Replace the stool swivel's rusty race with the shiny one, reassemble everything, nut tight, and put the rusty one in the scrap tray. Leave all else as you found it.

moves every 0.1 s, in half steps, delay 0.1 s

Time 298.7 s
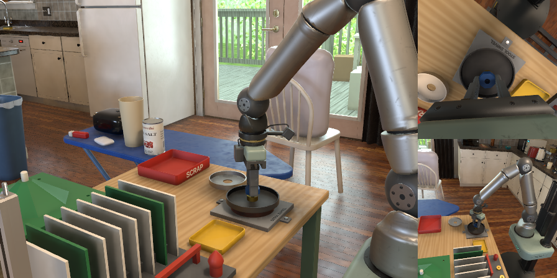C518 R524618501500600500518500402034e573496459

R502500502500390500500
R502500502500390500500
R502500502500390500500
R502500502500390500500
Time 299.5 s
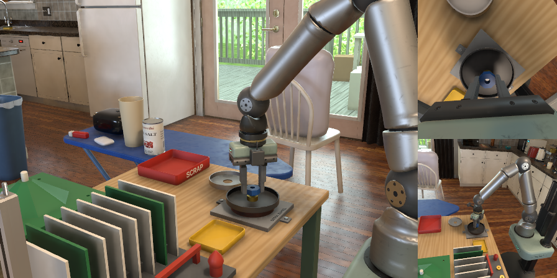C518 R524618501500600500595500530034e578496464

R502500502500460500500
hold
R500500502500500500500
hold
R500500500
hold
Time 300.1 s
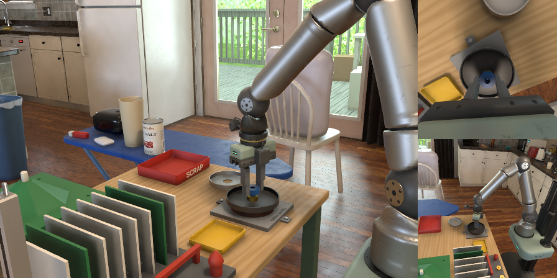C518 R524618501500600500583500556034e579497465

hold
hold
R500500500500500500514
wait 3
R500500500500518500500
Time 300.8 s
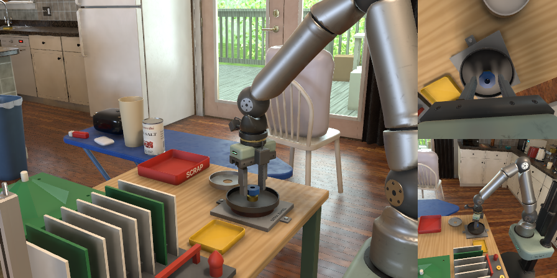C518 R524618501500600500583500556048e579497465

R500500502500562500500
R500500502500596500500
R500500500500608500500
R500500500500610500500
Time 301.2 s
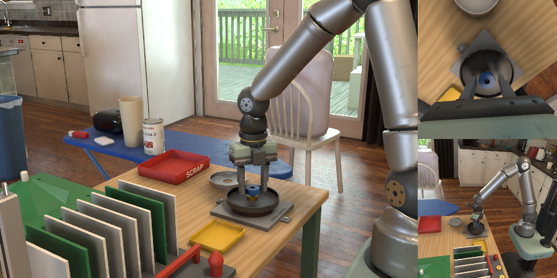C518 R524618501500600500598500517048e578496464

R500500500500610500500
R500500500500610500500
R500500500500610500500
R500500500500610500500
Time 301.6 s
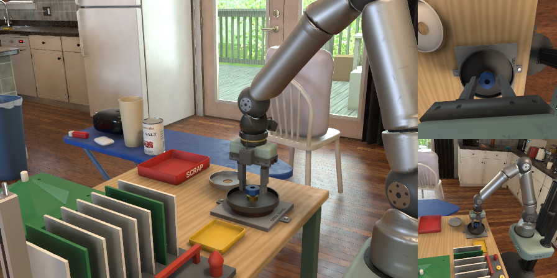C518 R524618501500600500578500438048e575496461

R500500500500610500500
R500500500500610500500
R500500500500610498500
R500500500500610500500
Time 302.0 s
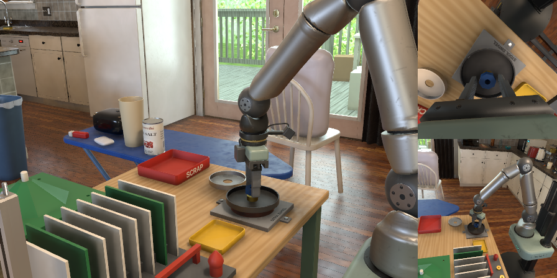C518 R524618501500600500505500400048e573496458

R500500500500610500500
R500498500500610500500
R500500500500610500500
R500500500500610500500
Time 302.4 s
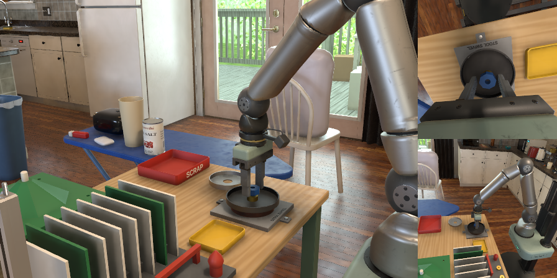C518 R524618501500600500429500430048e571496456

R500500500500610500500
R500500500500608500500
R500500500500610500500
R500500500500610500500
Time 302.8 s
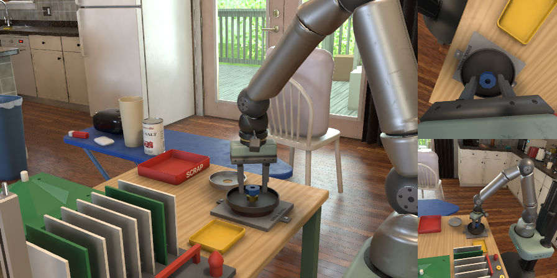C518 R524618501500600500400500507048e569496454

R500500500500610502500
R500500500500610500500
R500500500500610500500
R500500500500610500500
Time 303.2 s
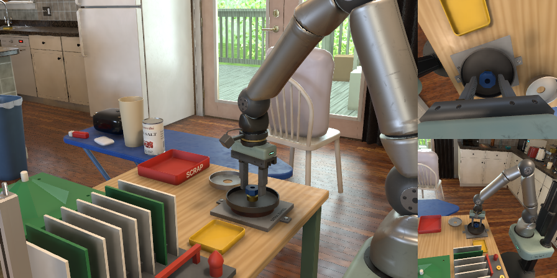C518 R524617501500600500439500579048e566496452

R500500500500610500500
R498500500500592500500
R500500500500548500500
R500500500500514500500
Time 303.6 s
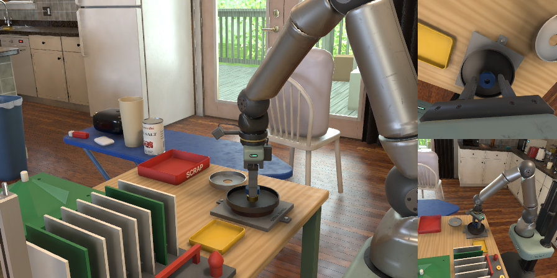C518 R524618501500600500514500599048e564496449

hold
hold
R500500500500498500460
R500500500500498500460
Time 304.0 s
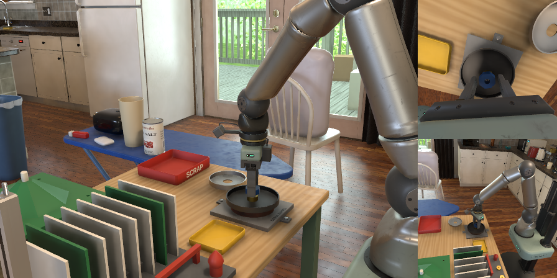C518 R524618501500600500520500598048e564496449

R500500500500500500460
hold
hold
hold
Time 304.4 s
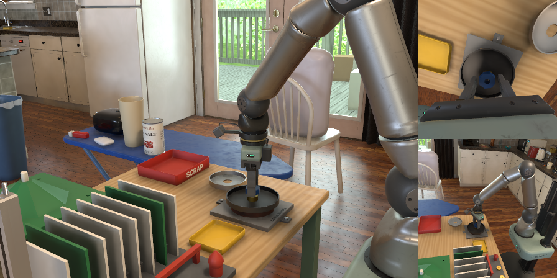C518 R524618501500600500520500598035e564496449

R500500500502500500465
hold
R500500500500482500500
R500500500500440500500
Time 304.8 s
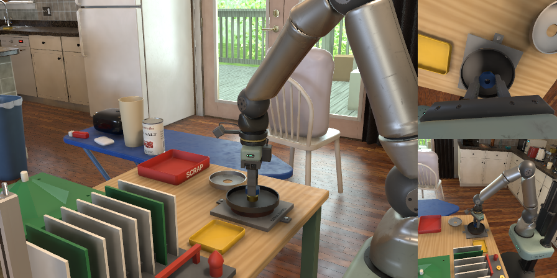C518 R524618501500600500514500599034e564496449

R500500500500404500500
R500500500500390500500
R500500500500390500500
R500500500500390500500
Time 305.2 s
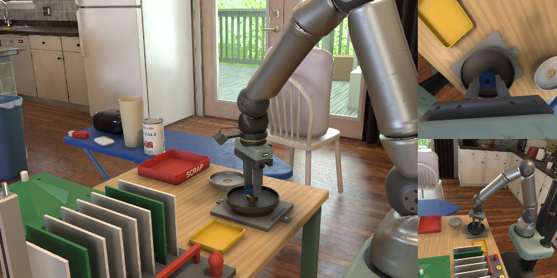C518 R524617501500600500440500580034e566496452

R500500500500390500500
R500500500500390500500
R500500500500390500500
R502500500500390500500
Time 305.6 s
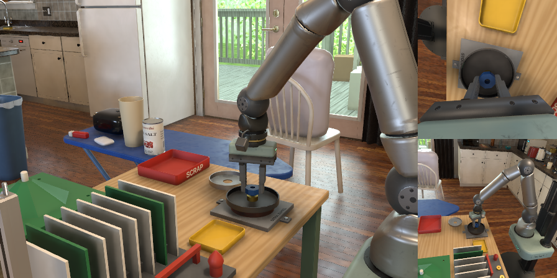C518 R524617501500600500402500519034e568496453

R502500500500390500500
R502500500500390500500
R502500500500390500500
R502500500500390500500
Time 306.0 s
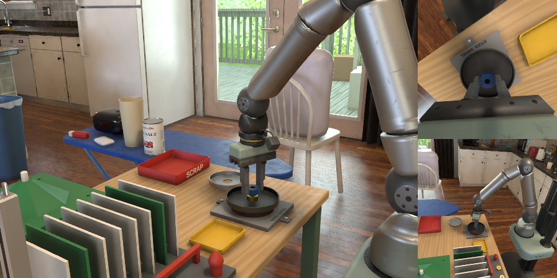C518 R524617501500600500428500431034e571496456

R502500500500390500500
R502500500500390500500
R502500500500390500500
R502500500500390500500
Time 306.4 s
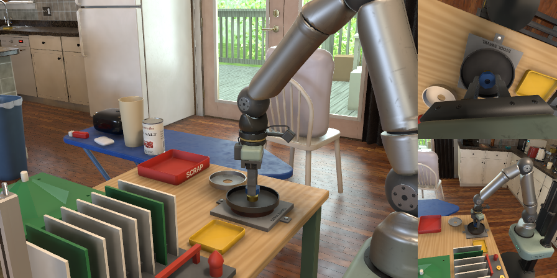C518 R524617501500600500493500400034e572496457

R502500500500390500500
R502500500500390500500
R502500502500388500500
R502500502500390500500
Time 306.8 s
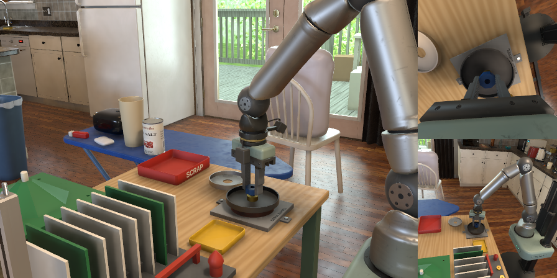C518 R524617501500600500570500429034e574496459

R502500502500390500500
R502500502500390500500
R502500502500390500500e515502519
R502500502500390500500
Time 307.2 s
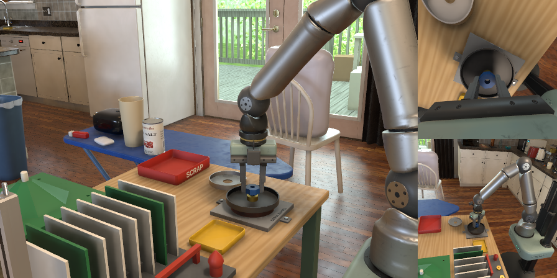C518 R524617501500600500600500505034e577496462

R500500502500408500500
R500500502500450500500
hold
hold
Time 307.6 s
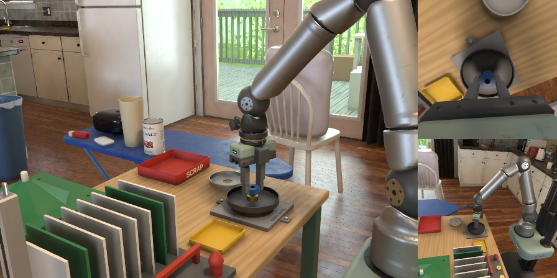C518 R524617501500600500583500556034e579496465

R500500502502500500514
hold
R500500502500502500500
hold
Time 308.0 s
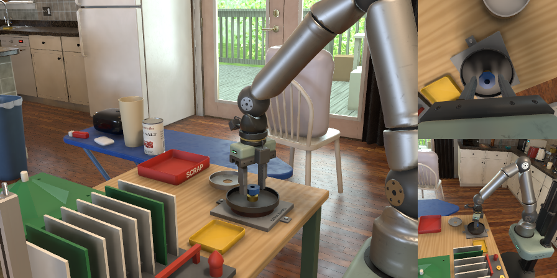C518 R524617501500600500583500556048e579496465

R502500500500504500500
R502500500500538500500
R500500498500582500500
R498500498500604500500
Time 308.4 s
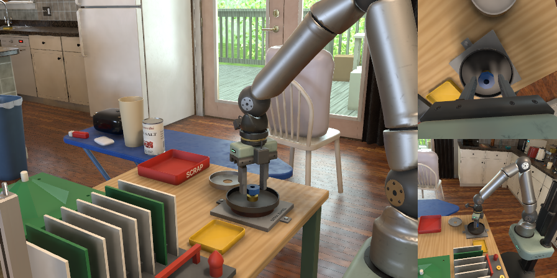C518 R524617501500600500596500527048e578496464

R500500500500610500500
R500500500500610500500
R500500500500610500500
R500500500500610500500
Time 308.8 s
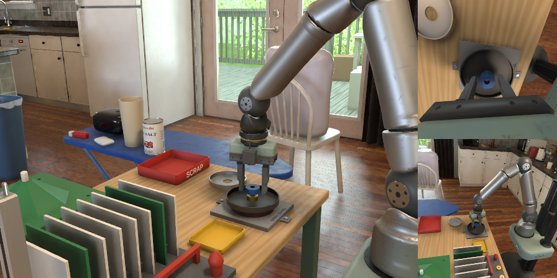C518 R524617501500600500590500456048e576496461

R500500500500610500500
R500500500500610500500
R500500500500610500500
R500500500500610500500
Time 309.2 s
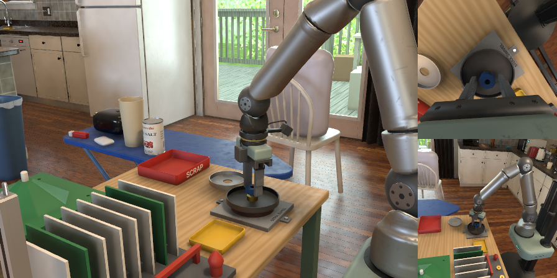C518 R524617501500600500526500404048e574495459

R500500500498610500500
R500500500498610500500
R500500500500610500500
R500500500500610500500
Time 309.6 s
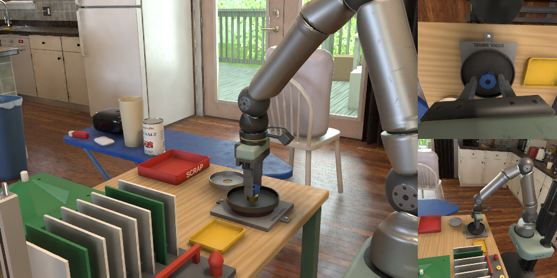C518 R524617501500600500437500423048e571495456

R500500500500610500500
R500500500500610500500
R500500500500610500500
R500500500500610500500
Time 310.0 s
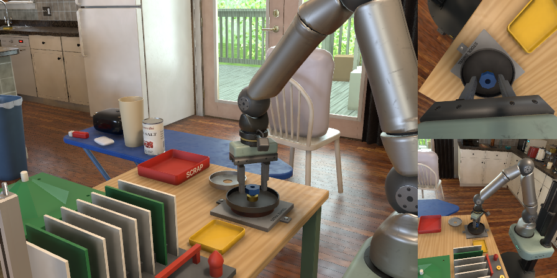C518 R524617501500600500401500486048e570495455

R500500500500610500500
R500500500500610500500
R500500500500610500500
R498500500500610500500
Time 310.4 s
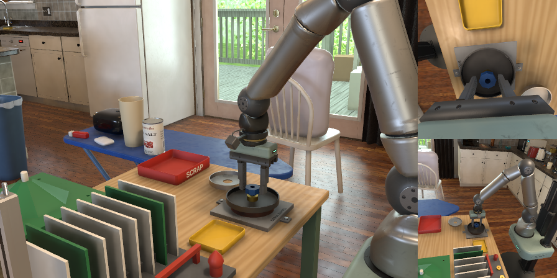C518 R524617501500600500431500573048e567496452

R500500500500608500500
R500500500500610500500
R500500500500608500500
R500500500500572500500
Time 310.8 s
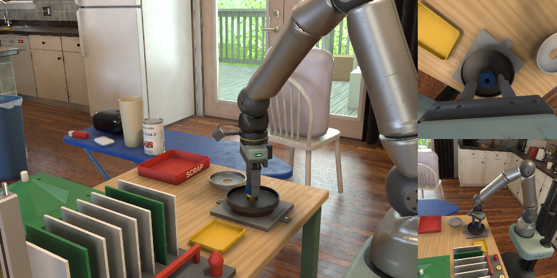C518 R524617501500600500498500600048e565496450

R500500500500528500500
hold
hold
R500500500500498500460
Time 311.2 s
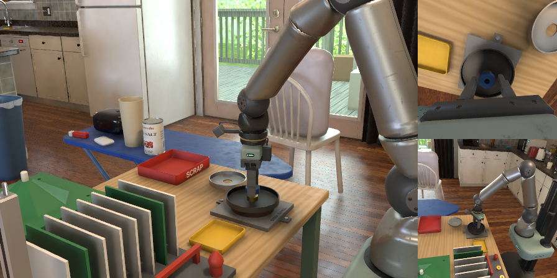C518 R524617501500600500520500598048e564496449

R500500500500498500460
R500500500500500500464
hold
R500500500500496500500
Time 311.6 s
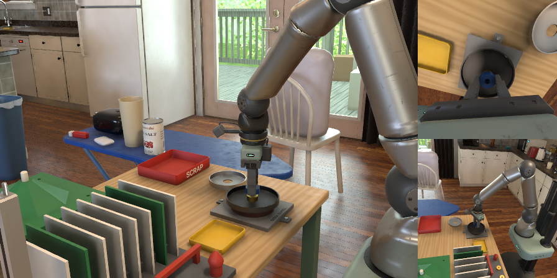C518 R524617501500600500520500598034e564496449

R500500500500462500500
R500500500500418500500
R500500500500396500500
R500500500500390500500
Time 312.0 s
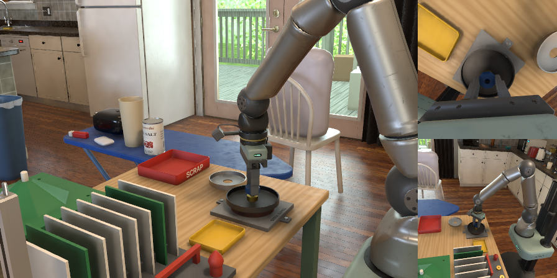C518 R524617501500600500468500595034e565496451

R500500500500390500500
R500500500500390500500
R500500500500390500500
R502500500500390500500
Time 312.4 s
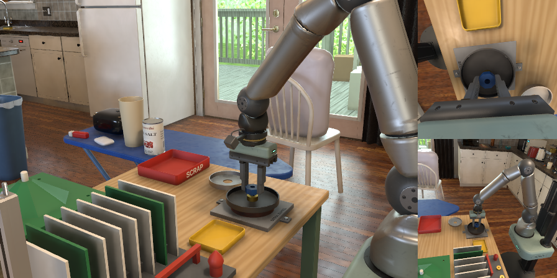C518 R524617501500600500413500549034e567496452

R502500500500390500500
R502500500500390500500
R502500500500390500500
R502500500500390500500
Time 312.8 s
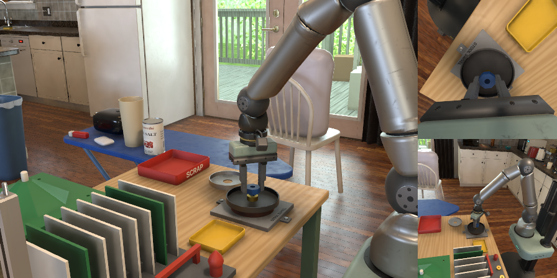C518 R524617501500600500406500467034e569495454

R502500500500390500500
R502500500500390500500
R502500500500390500500
R502500500500390500500
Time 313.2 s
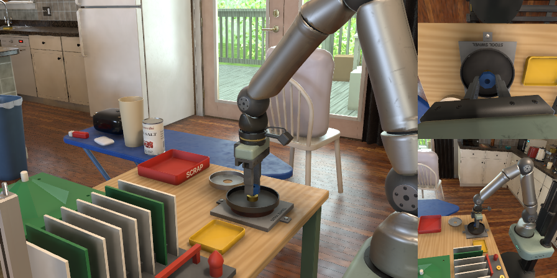C518 R524617501500600500462500407034e571495456

R502500500500390500500
R502500500500390500500
R502500500500390500500
R502500502500390500500
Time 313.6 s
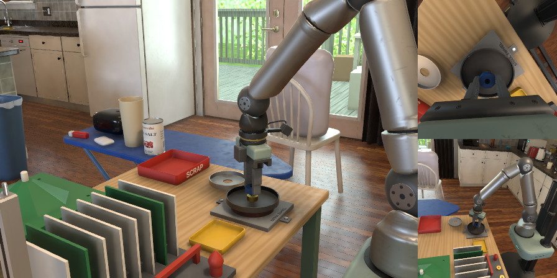C518 R524617501500600500544500410034e574495458

R502500502500390500500
R502500502500390500500
R502500502500390500500
R502500502500390500500
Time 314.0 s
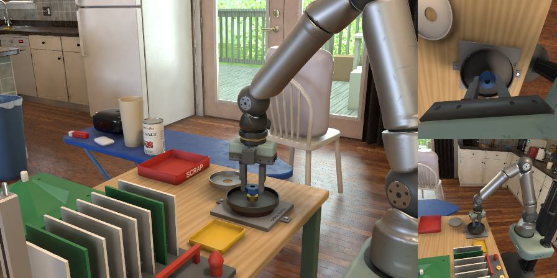C518 R524617501500600500597500474034e576496461

R502500502500390500500e515504517
R502500502502392500500
R502500502502428500500
R500500502500472500500
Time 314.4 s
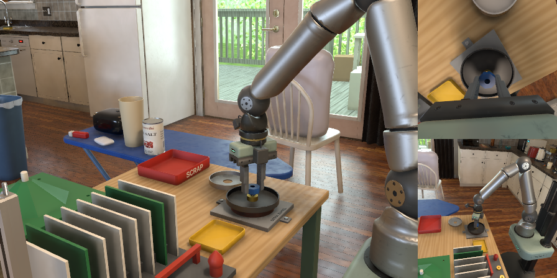C518 R524617501500600500586500551034e579496464

hold
hold
R500500502502502500514
hold
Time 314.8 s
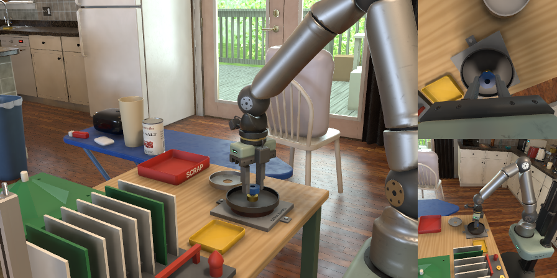C518 R524617501500600500583500556037e579496464

R500500500500504500500
R500500500500538500500
R500500500500582500500
R500500498500606500500
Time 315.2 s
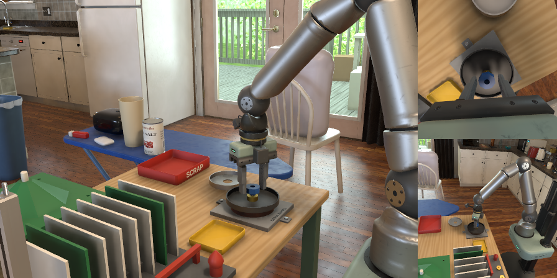C518 R524617501500600500593500537048e579496464

R500500500500610500500
R500500500500610500500
R500500500500610500500
R500500500500610500500
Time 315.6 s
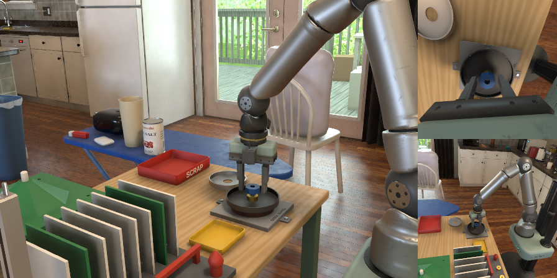C518 R524617501500600500589500455048e576496461

R500500500500610500500
R500500500500610500500
R500500500500610500500
R500500500500610500500
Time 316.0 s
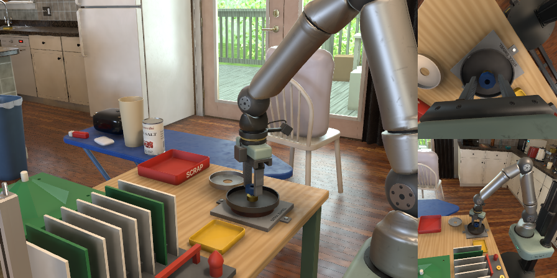C518 R524617501500600500526500403048e574496459

R500500500500610500500
R500500500500608500500
R500500500500610500500
R500500500500610500500
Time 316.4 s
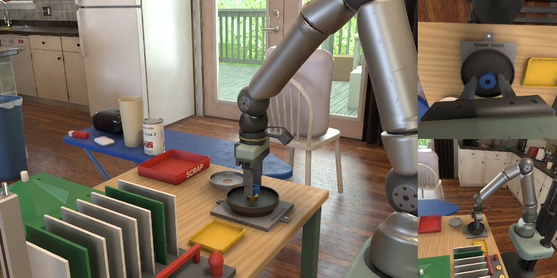C518 R524617501500600500436500423048e571495456

R500500500500610500500
R500500500500610500500
R500500500500610500500
R500500500500610500500
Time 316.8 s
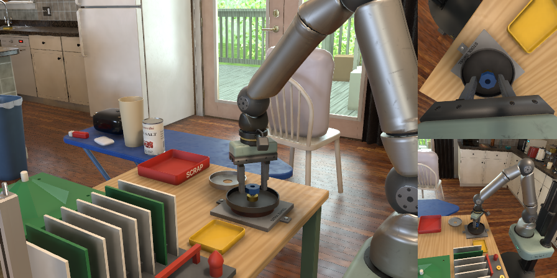C518 R524617501500600500401500486048e570496454

R500500500500610500500
R500500500500610502500
R500500500500610500500
R500500500500610500500
